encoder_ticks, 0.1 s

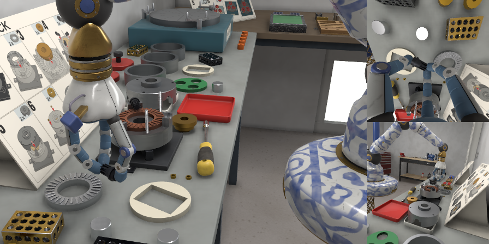R joints -16 34 13 87 -8 60 55, 523 222 90, 0 0 -100, 92 -40 -1, 20, tips 0 -43 147, 4 2 147, -7 2 146. Torso joints 451. Base. Camera 264 733 426, 21 -88 -42, -97 -24 0
1865,2435,2201,3035,1954,2734,2672,20,0,-43,147,4,2,147,-7,2,146,451,0,0,2048

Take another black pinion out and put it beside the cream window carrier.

1848,2474,2181,3068,1953,2654,2725,21,0,-29,144,-13,-7,135,9,-6,136,451,0,0,2048
